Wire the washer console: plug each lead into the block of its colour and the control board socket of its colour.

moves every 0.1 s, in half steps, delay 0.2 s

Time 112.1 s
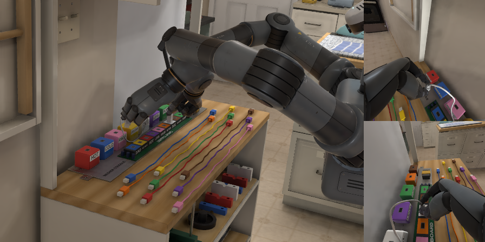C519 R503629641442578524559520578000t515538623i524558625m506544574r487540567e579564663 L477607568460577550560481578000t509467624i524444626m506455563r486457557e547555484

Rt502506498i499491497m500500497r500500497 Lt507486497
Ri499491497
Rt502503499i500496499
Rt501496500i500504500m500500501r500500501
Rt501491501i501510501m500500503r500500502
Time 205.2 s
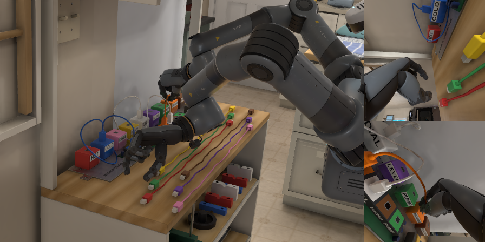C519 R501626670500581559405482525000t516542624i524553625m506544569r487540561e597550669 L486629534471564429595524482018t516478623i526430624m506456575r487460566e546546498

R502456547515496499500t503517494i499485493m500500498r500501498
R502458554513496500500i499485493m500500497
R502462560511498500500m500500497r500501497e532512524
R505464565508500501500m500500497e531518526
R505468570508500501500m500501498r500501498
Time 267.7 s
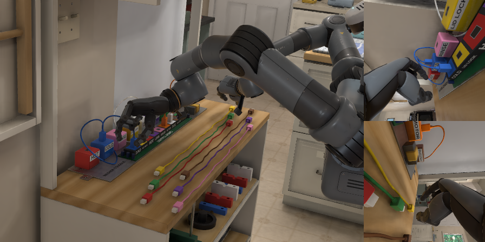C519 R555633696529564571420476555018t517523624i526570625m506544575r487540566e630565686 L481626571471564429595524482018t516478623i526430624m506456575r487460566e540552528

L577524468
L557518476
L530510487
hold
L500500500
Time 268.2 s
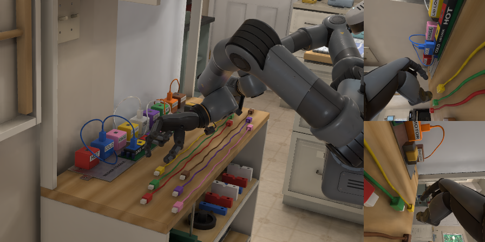C519 R555632696529564571420476555018t517523624i526570625m506544575r487540566e630565686 L498631564470564429595524482018t516478623i526430624m506456575r487460566e542549524

hold
R500502500t500504500i500495500 L502502501t501497500i500501500
R504516501500498500500t500507500i499493500 L506516502500502500500t501495500i500503500
R506530502500496500500i499493500 L509530505500504500500t500495500
R504536501t500505500i499493500 L509536505t500496500i500503500
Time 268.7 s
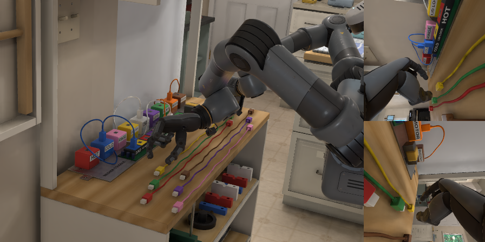C519 R555633696529564571420476555015t517524624i525567626m506544575r487540566e630565686 L499632564471564429595524482017t517476623i526430624m506456575r487460566e542549524

R502532501499498502500t500505500i499493499 L505532504500502500500t500497500i500503500
R500520500t500505500i499492499 L500520500t500497500i500503500
R501508498t500501499i500497499 L500508500t500497500i500503500
Rt502504499i500494498m500500499 Lt501496500i500503500
Rt502508497i499490496m500500497r500500497 Lt501496500i500503500
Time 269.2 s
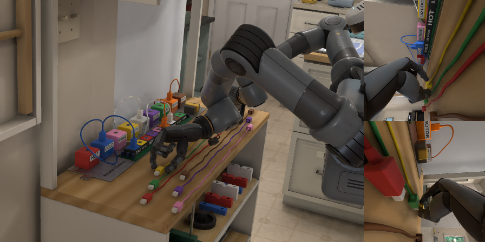C519 R556640696527564571419476553004t516531624i525559626m506544575r487540566e628566687 L500639565469564430595524480009t516471623i525435624m506456575r487460566e540553528

Rt503509498i499489496 Lt502496500i500503500
Rm500500497r500500497 Lt502495500i500504500
Rm500500497r500500497
Rm500500497r500500497 Lt502498500i500501500
R500496500t503511497i499487496m500500497r500500497 L496496499t502493498i499506498m500500499r500500499
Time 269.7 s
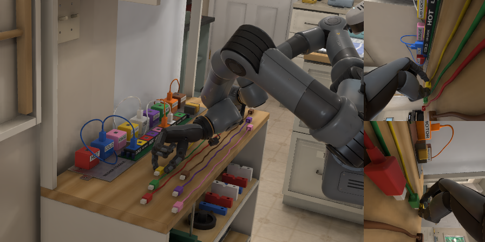C519 R556640696527564571419476553002t515532623i525558625m506544571r487540563e628566687 L500639565469564430595524480004t515468624i525439625m506456575r487460566e540553528

R496470501t504517494i498481492m500500497r500500497 L496470501503500499500t503485496i499513496m500500497r500500497
R490436499498504506500t504520493i498479491m500500497 L493438502507498498500t503479492i498520492
R479406495491516520500t504521493i498479490m500500497r500501498 L483408505519492500500t503479492m500500497r500500497
R461392491486526533500m500500497 L472396507532486500500t504479492i498520491m500500497r500500497
R443402480484532541500t506520493m500501498r500501499 L458404504540484499500m500500497r500500497
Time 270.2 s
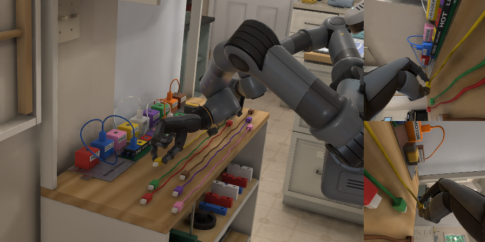C519 R553628696526568568423472558001t515533623i524557625m506544566r487541558e632565686 L498628566471569434596524484000t514464623i525440625m506456572r487460563e543548521

R434418471483534543500e440454477 L452422498545482499500m500500497r500500497
R432436459481536542500t507521493r500501499 L451438489547482499500t507481493m500500497r500500497
R431448450482536545500 L451452483547482499500
R432460440482534545500 L452464475544482501500m500500497r500499498
R431468431482534545500 L452472468544482501500
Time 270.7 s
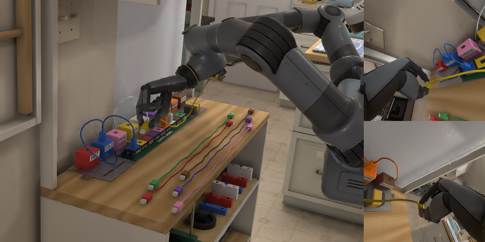C519 R538609687516585550456462581002t515533623i524557625m506545564r487542557e621557682 L488609566480589459596525508000t512464623i525440625m506456567r487460559e546545507

R432478423482534545500 L454478463544482501500
R434484416482534545500e425478448 L456484457545482499500m500499498r500499499
R437490406482534545500e431464431 L460490452545482499500
R440492399482534547500e435458418 L463494449546482501500
R441498390482534547500e437474421 L466500446544482501500
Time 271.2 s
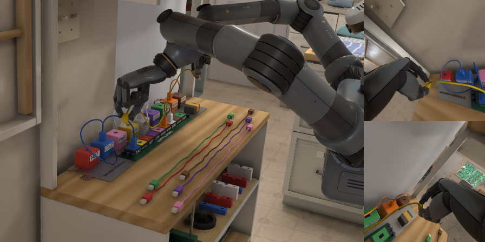C519 R517603664490594531505469595002t515533623i524557625m506545564r486542557e597549667 L474602557485599500593514535000t513464623i525440625m506455564r487458557e548551487

R444502387482534545500e439486419 L469504445542482500500
R447512386481532542500e441498420 L472506448542484500500
R452516384484530541500 L477508450542484500500
R457520379484528539500t508521493 L483510452539484499500
R460526378484528539500 L485510457536484500500
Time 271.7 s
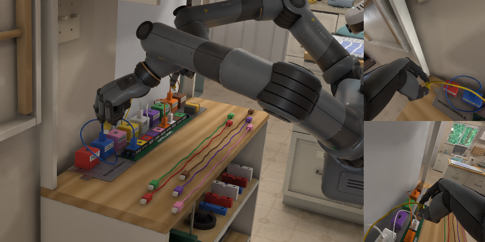C519 R501604632461589524542494591002t515533623i524557625m506545564r486542557e580546645 L466603544481591537585496552000t513464623i525440625m506455563r487458557e554559470

R464536379485526537500 L490512463536486500500
R469544383486524533500 L495514466532488500500
R473554395490514522500 L499512472521492501500t508480493r500499500
R480562412494504511500 L500508481
R488562445 L500506494
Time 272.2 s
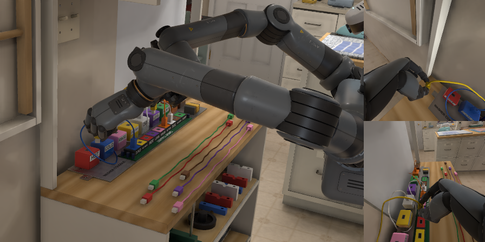C519 R492613603443578525560518578002t516532623i524557625m506545564r486542557e569554628 L463605535476578558579481558000t513464623i525440625m506455563r487458557e560565462

R494554475 L502504501501500498500
R498532493
hold
hold
R500498500 L500498500
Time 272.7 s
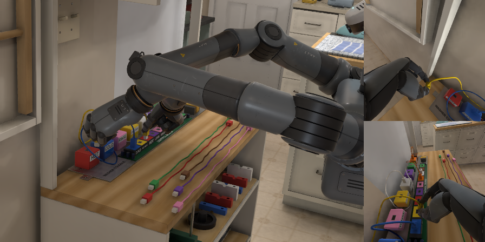C519 R489626592441577524560521578002t516532623i524557625m506545564r486542557e563564617 L463607533476576560579479558000t513464623i525440625m506455563r486457557e562566460

hold
hold
hold
hold
R489506507500502500500
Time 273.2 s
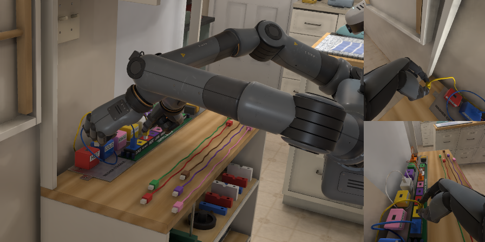C519 R489626592441577524559521578002t516532623i524557625m506545564r486542557e563564617 L463607533476576560579479558000t513464623i525440625m506455563r486457557e562566460

R481514512501504498500
R481516512
R487514508500502500500
R494510504
R499508502
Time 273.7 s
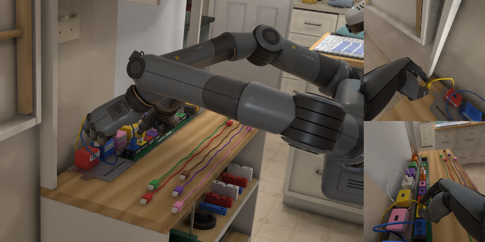C519 R486628595443578525561520577002t516532623i524557625m506545564r486542557e562567615 L463607533476576560579479558000t513464623i525440625m506455563r486457557e562566460

R500508500
R500508500499502502500
R501506503495502502500
R501508503493502502500
R497510501498504499500
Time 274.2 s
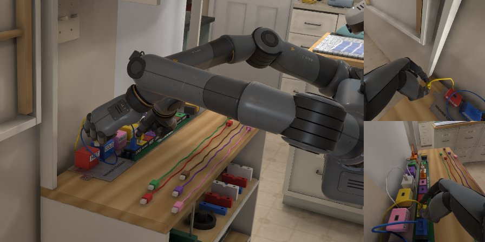C519 R486630595442577525562522575002t517532623i524557625m506545564r486542557e561568616 L463606533476576560579479558000t513464623i525440625m506455563r486457557e562566460

R496510499503504499500
R496512499497502501500
R499512502493502502500
R499508502
R498506499501498498500
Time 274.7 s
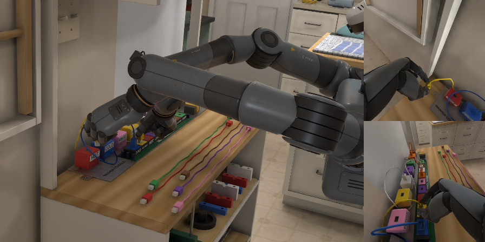C519 R486631595441577526564524573002t517532623i524557625m506545564r486542557e561569616 L463606533476576560579479558000t513464623i525440625m506455563r486457557e562566460

R497506497
hold
hold
hold
R498506499503496497500
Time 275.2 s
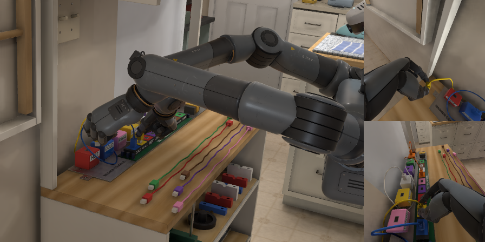C519 R486631595441577525564524573002t517532623i524557625m506545564r486542557e561569616 L463606533476576560579479558000t513464623i525440625m506455563r486457557e562566460

R498506499507492498500
R496506501
R495508502498498499500
R497510503493500502500
R501512504490498503500t504521493
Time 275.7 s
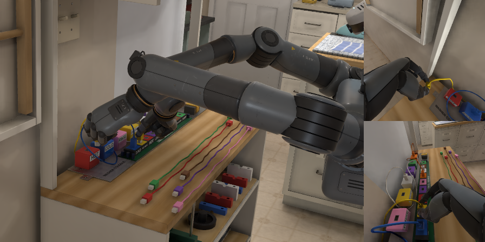C519 R485631595441577526561522576002t517532623i524557625m506545564r486542557e561568616 L463606533476576560579479558000t513464623i525440625m506455563r486457557e562566460

R501514503
R501512498501500498500
R500510494508500496500
R496510492511500493500
R493508495508500494500
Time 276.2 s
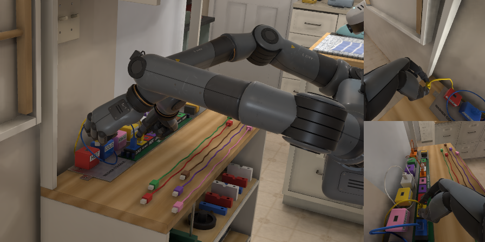C519 R486631595440576524561524576002t517532623i524557625m506545564r486542557e561568617 L463606533476576560579479558000t513464623i525440625m506455563r486457557e562566460

R492508497
R496504501 Lt508480492
R499500502496500501500
R501500503
hold
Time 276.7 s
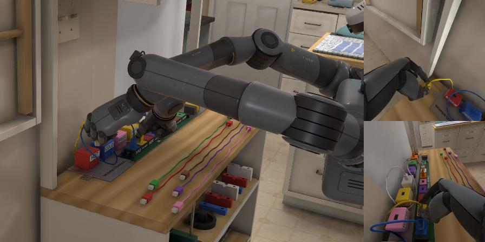C519 R485631595442577527561520576002t516532623i524557625m506545564r486542557e561569614 L463606533476576560579479558000t514464623i525440625m506455563r486457557e562566460

hold
hold
R497504501490510503500t505525490i498476489
R497506503480520508500t506529488i498473486
R496510505476524509500t507530487i498472485
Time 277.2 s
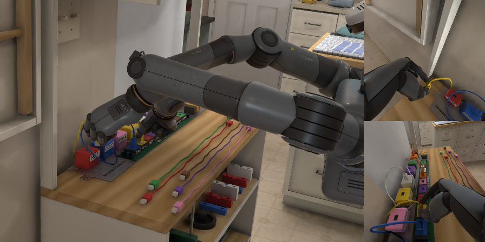C519 R486631595441577525563524574002t516532623i524557625m506545564r486542557e561569616 L463606533476576560579479558000t514464623i525440625m506455563r486457557e562566460

R494514506476524509500
R495516507478514507500
R500518506483504505500
R502520505
R500522500499500497500
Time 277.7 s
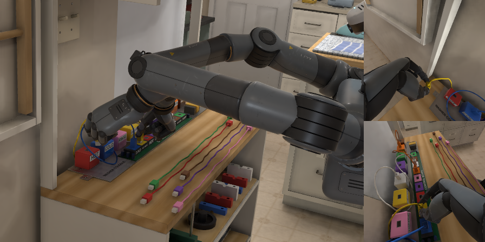C519 R485631596439576520571542557001t513533623i524556625m506545564r486542557e561569623 L464606533476576560579479558000t514464623i525440625m506455563r486457557e562566460

R498522495508502494500t507529488
R494524494513500492500
R491526495512500491500
R490516499
R494510504498500499500
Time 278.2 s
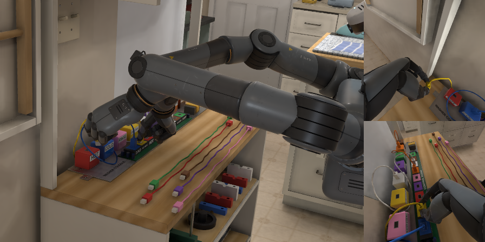C519 R485634596442577525572536559000t510534622i524555624m506545564r486542557e560572618 L463606533476576560579479558000t514464623i525440625m506455563r486457557e562566460

R495510507490498503500
R499506504
R500500500498500499500t513528489i498474486
R501500498
hold
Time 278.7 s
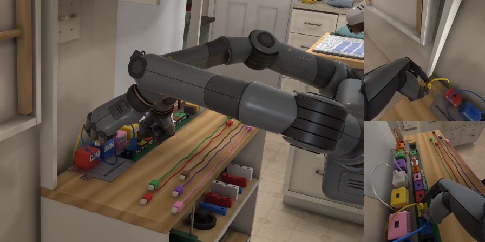C519 R485634596440577522572539558000t509534622i524554624m506545564r486542557e560571621 L463606533476576560579479558000t514464623i525440625m506455563r486457557e562566460

hold
hold
R498502499
hold
hold
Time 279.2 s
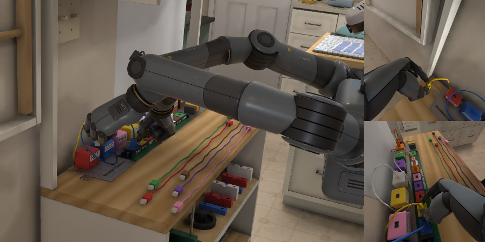C519 R485634596441577523572538558000t510533622i524555624m506545564r486542557e560571620 L463606533476576560579479558000t514464623i525440625m506455563r486457557e562566460

hold
hold
hold
Rt513528489i498473485
hold
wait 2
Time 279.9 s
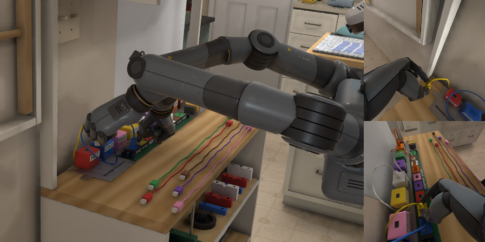C519 R485634596441578523572538558000t511533622i524555624m506545564r486542557e560571620 L463606533476576560579479558000t514464623i525440625m506455563r486457557e562566460

hold
hold
R501502498507492498500
R501502498512484496500t513526490i498475487
R501502498512484496500t513525491i498476488
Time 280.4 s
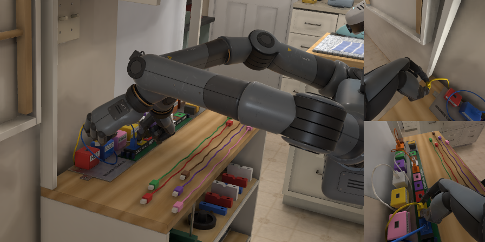C519 R485634596441578523572537559000t511533622i524555624m506545564r486542557e560571620 L463606533476576560579479558000t514464623i525440625m506455563r486457557e562566460

R499504497510488495500t513524491i498477488
R498506499505492498500i498477488e500496489
R497508501t511524492i498477489
R497508501495500502500t510523492
R499510502490500503500
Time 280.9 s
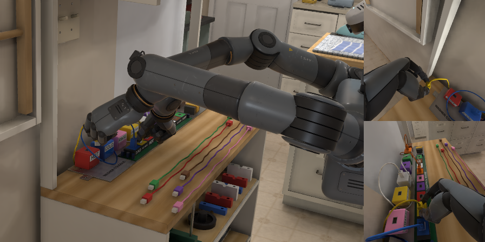C519 R485634596441577523566530569001t514532623i524556625m506545564r486542557e561569618 L463606533476576560579479558000t514464623i525440625m506455563r486457557e562566460

R499512502
R498514499498500499500
R497514497505500498500t509523492i498478490
R495514496508500494500
R493516495508500494500
